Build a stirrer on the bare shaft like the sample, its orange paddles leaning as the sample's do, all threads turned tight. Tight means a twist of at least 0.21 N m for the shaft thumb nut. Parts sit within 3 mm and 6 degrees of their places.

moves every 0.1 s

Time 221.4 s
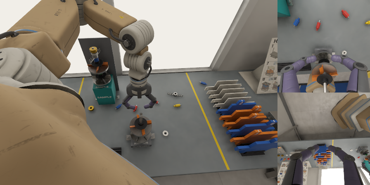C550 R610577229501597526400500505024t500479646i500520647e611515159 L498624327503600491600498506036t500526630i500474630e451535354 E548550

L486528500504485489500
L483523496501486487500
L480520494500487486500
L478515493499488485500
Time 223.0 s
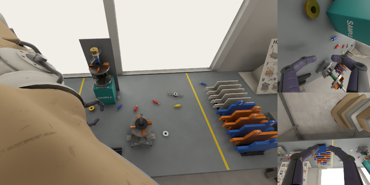C550 R610577230501597526400500505024t500479646i500520647e612515160 L451642331570567524540435565036t500526630i500474630e400544333 E548550

L461494528501489492500
L465493533499490495500
L470495537497492497500
L474496541495494500500
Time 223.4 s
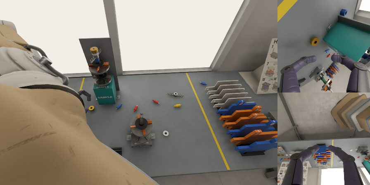C550 R610577230501597526400500505024t500479646i500520647e612515160 L435639345571562532526434571036t500526630i500474630e401547333 E548550

Re500500499 L477497544493496504500e498482499
L482498546491500507500e499477500
L485500547489504510500
L491500542490506512500
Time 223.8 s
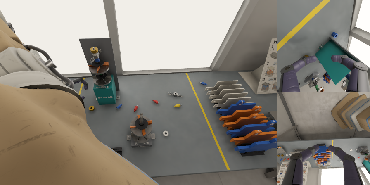C550 R610577230502597526400500505024t500479646i500520647e612515159 L427640363566571523531446578036t500526630i500474630e400539333 E548550

L494501536491508513500
L498500531491510514500
L500501525492511514500
L502502521494512514500
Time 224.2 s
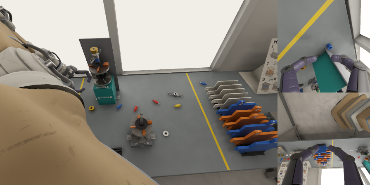C550 R610577230502597526400500505024t500479646i500520647e612515159 L426641377554584505550464578036t500526630i500474630e402537335 E548550

L503503518496511514500
L501502517499509512500
L500501510499507509500
L499501500497505506500
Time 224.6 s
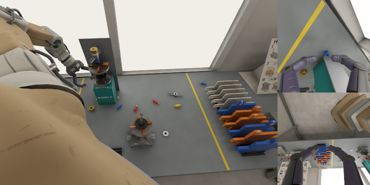C550 R610577229502597526400500505024t500479646i500520647e612515159 L426643384540592496565475572036t500526630i500474630e407544339 E548550

L498503496497504506500
L504501497496505506500e530527516
L507497498497505504500e528517515
L508495498e516507508
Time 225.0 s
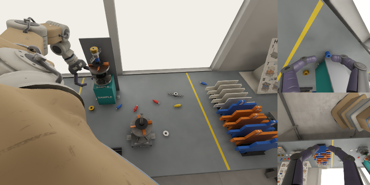C550 R610577229502597526400500505024t500479646i500520647e612515159 L427643384534593490570482569036t500526630i500474630e416554343 E548550

hold
hold
hold
hold
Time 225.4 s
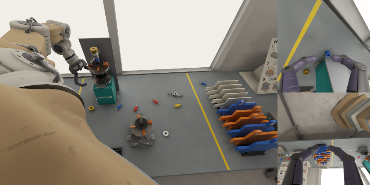C550 R610577229502597526400500505024t500479646i500520647e612515159 L427643384533594489571483568036t500526630i500474630e417554344 E548550

hold
hold
L508501496
L515505495
L518507495e493499496
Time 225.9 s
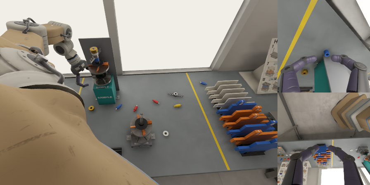C550 R610577229501597526400500505024t500479646i500520647e612515159 L430644383533594489571483568036t500526630i500474630e415554343 E548550

L518508495e496501498
L514509496e500503500
L508511497e504508501
L505511497
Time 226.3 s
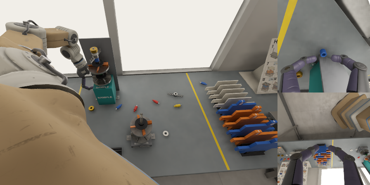C550 R610577229501597526400500505024t500479646i500520647e612515159 L436649383533594489571483568036t500526630i500474630e414555342 E548550

L503510497
L502507498
L501506498
hold
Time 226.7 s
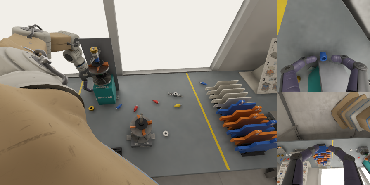C550 R610577229502597526400500505024t500479646i500520647e612515159 L437653382533594489571483568036t500526630i500474630e416558342 E548550

hold
hold
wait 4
L501498497
hold
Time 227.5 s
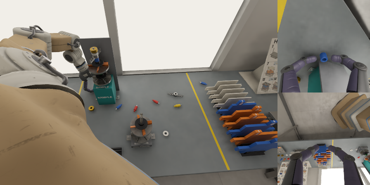C550 R610577229501597526400500505024t500479646i500520647e612515159 L437653382533594489571483568036t500526630i500474630e416559342 E548550

L501497498
hold
hold
Lt500494500i500505500
